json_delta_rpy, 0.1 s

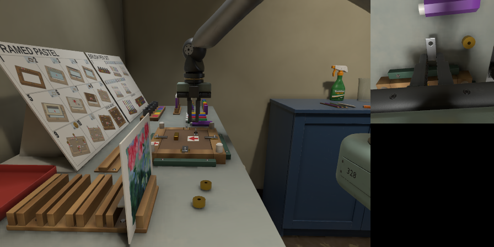R 382 -473 44, 0 0 -100, -100 0 0, 13. Base. Camera 392 326 219, 2 -97 -23, -100 -2 0

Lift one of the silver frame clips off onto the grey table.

{"arm": {"position": {"x": -0.2, "y": -0.2, "z": -9.1}, "grip": 0.00}}
